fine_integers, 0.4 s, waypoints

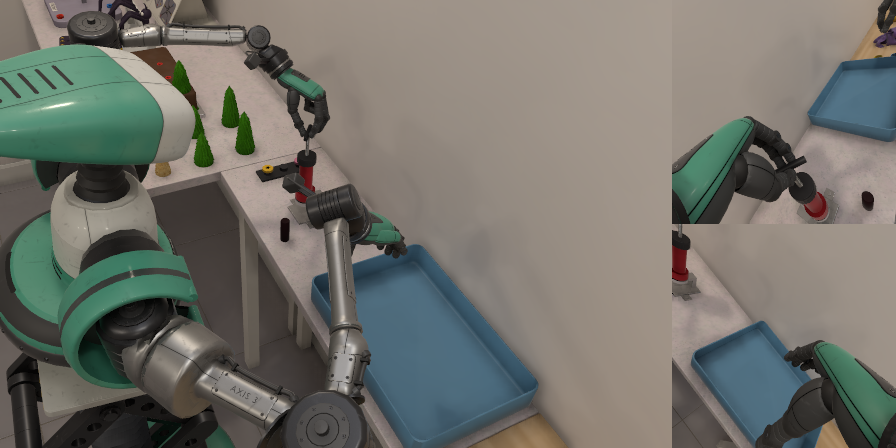R 418 -117 266, 0 0 -100, 92 40 0, 96, tips 15 -12 123, 21 106 124, 4 106 125, -13 107 122, -28 104 102. L 494 313 240, -3 -30 -95, -81 57 -15, 4, tips 16 -37 124, 24 -57 125, 6 -56 124, -10 -43 56, -22 -41 51. Base. Camera 8 -799 1057, 34 66 -67, 91 -40 7
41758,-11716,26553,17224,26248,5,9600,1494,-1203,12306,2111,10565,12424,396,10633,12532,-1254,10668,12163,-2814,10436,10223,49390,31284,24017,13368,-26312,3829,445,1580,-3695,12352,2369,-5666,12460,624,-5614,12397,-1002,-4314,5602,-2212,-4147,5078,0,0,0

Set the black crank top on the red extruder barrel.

41789,-11699,26597,17226,26251,4,9600,1492,-1200,12307,2112,10562,12425,393,10631,12533,-1256,10666,12164,-2815,10434,10224,49671,31614,23978,14211,-27360,1172,898,1596,-3545,12374,2386,-5849,12478,643,-5891,12404,-1017,-4296,5588,-2166,-4153,5108,-22,4,0
